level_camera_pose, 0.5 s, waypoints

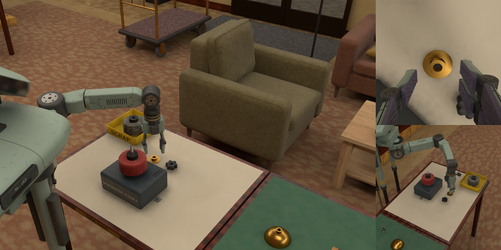R -133 986 1315, 0 100 0, 96 0 28, 55. Base. Camera 1047, 0 55 83, 100 -1 0
R467746579500600500596500528055 B500500500

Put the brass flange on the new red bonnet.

R467756579500600500596500528055
